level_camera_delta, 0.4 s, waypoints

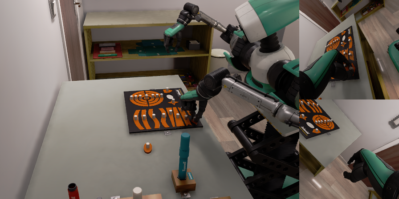R 117 435 1314, 0 100 0, -92 0 -40, 15, tips 15 25 124, 15 68 125, 6 44 74, -9 40 65, -21 39 59. L 165 522 817, -1 100 -3, 45 -2 -89, 2, tips 15 -34 124, 16 -56 126, 7 -45 65, -10 -42 58, -22 -41 52. Base. Camera 550, 0 48 88, 100 0 0

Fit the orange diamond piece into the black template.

R500500500500500500501t500500500i500500500m500500500r500499500l500500500 L500499500500500500504t500503500i499496500m500500500r500500500l500500500 B500500500
